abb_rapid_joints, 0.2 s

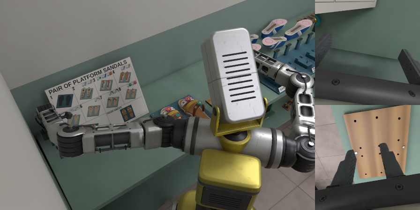R joints 95 6 -91 63 -85 92 -86, 520 -1 154, 0 0 -100, 60 80 0, 40. L joints 71 123 -96 79 102 -71 91, 74 704 73, -4 4 -100, -69 -73 0, 110. Torso joints 371. Base. Camera -562 80 1060, 69 18 -70, 23 -97 -3
T_ROB_R: MoveAbsJ [95.3,5.5,-91.2,62.6,-85.2,91.9,-85.8], vmax, fine, tool0;
T_ROB_R: g_MoveTo 40.1;
T_ROB_L: MoveAbsJ [71.1,123.3,-95.9,79.2,101.5,-70.8,90.6], vmax, fine, tool0;
T_ROB_L: g_MoveTo 110.0;
Set_torso [371.2];
Set_base [0.0,0.0,0.0];

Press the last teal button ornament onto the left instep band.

T_ROB_L: MoveAbsJ [72.5,118.1,-97.5,71.6,102.4,-70.7,83.1], vmax, fine, tool0;
